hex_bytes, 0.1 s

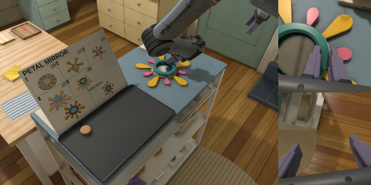R 641 677 1213, -36 93 8, 30 3 95, 94. L 176 770 1022, -46 78 41, 67 0 75, 19. Base. Camera 813, 0 71 71, 100 0 0

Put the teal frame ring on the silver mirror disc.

8008008008008008000007F6804818800800800E5D800800800
